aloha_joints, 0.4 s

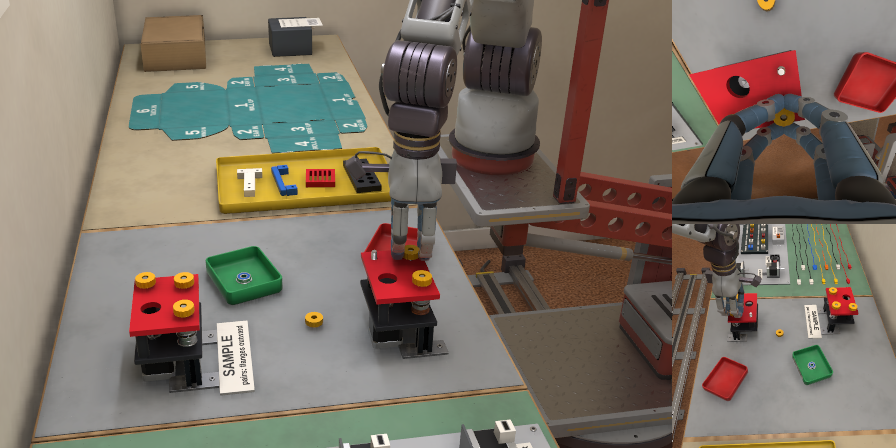R joints -59 27 102 0 51 159, 587 464 918, 0 -1 -100, -18 -98 1, 0, tips 19 -5 146, 18 6 146, -18 5 146, -18 -6 146. Torso joints 342. Camera 839 1392 1502, -14 -86 -50, -99 16 0
[-1.026, 0.480, 1.787, -0.004, 0.884, 2.783, 0.00, 0.019, -0.005, 0.146, 0.018, 0.006, 0.146, -0.018, 0.005, 0.146, -0.018, -0.006, 0.146, 0.342]

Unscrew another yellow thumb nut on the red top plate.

[-1.026, 0.480, 1.785, -0.005, 0.889, 1.901, 0.00, 0.019, 0.008, 0.139, 0.018, -0.014, 0.136, -0.018, -0.015, 0.136, -0.018, 0.013, 0.136, 0.342]
